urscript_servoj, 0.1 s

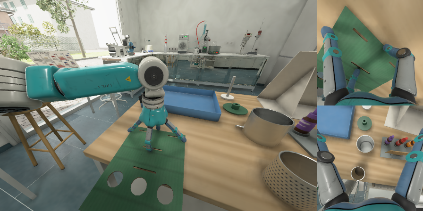R joints 42 64 -18 137 -113 106 14, 408 -296 267, 50 1 -87, -57 -75 -33, 126, tips 0 -105 99, 104 0 100, 0 104 100, -104 0 100. L joints 50 25 -59 95 -124 96 67, 412 93 15, 0 -1 -100, 100 -3 0, 79, tips 0 46 123, 92 0 112, 0 -46 123, -96 0 108. Torso joints 518. Base. Head 13 30. Camera 164 20 287, 84 20 -50, 23 -97 0
servoj([0.7413, 1.1150, -0.3189, 2.3962, -1.9797, 1.8464, 0.2502]) # right
rq_move(0) # right
set_thumb([0.000, -0.105, 0.099]) # right
set_index([0.104, 0.000, 0.100]) # right
set_middle([0.000, 0.104, 0.100]) # right
set_ring([-0.104, 0.000, 0.100]) # right
servoj([0.8746, 0.4384, -1.0249, 1.6525, -2.1703, 1.6677, 1.1669]) # left
rq_move(95) # left
set_thumb([0.000, 0.046, 0.123]) # left
set_index([0.092, 0.000, 0.112]) # left
set_middle([0.000, -0.046, 0.123]) # left
set_ring([-0.096, 0.000, 0.108]) # left
set_torso([0.518])
set_base([0.000, 0.000, 0.0000])
set_head([0.2297, 0.5248])

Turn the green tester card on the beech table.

servoj([0.7422, 1.1140, -0.3206, 2.3927, -1.9809, 1.8456, 0.2480]) # right
set_index([0.105, 0.000, 0.099]) # right
set_middle([0.000, 0.105, 0.099]) # right
set_ring([-0.105, 0.000, 0.099]) # right
servoj([0.8866, 0.4306, -1.0431, 1.6190, -2.1641, 1.6433, 1.0896]) # left
set_thumb([0.000, 0.046, 0.124]) # left
set_index([0.096, 0.000, 0.108]) # left
set_middle([0.000, -0.047, 0.123]) # left
set_ring([-0.097, 0.000, 0.108]) # left
set_base([0.000, 0.000, 0.0001])
